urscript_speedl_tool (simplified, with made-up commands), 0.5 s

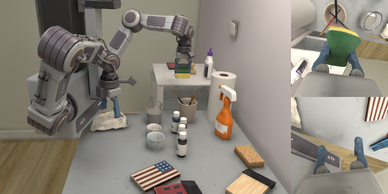R -116 418 846, 0 100 0, 66 0 -75, 72. L 182 383 1207, 0 100 0, -100 0 2, 42. Base. Camera 1381, 1 40 92, 100 -2 0

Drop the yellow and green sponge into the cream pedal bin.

right: speedl(in_tool([0.000, 0.000, 0.000, 0.00, 0.00, 0.00]), a=5)
right: rq_move(0)
left: speedl(in_tool([0.000, 0.000, 0.000, 0.00, 0.00, 0.00]), a=5)
left: rq_move(112)
set_base([-0.085, 0.292, 0.026])
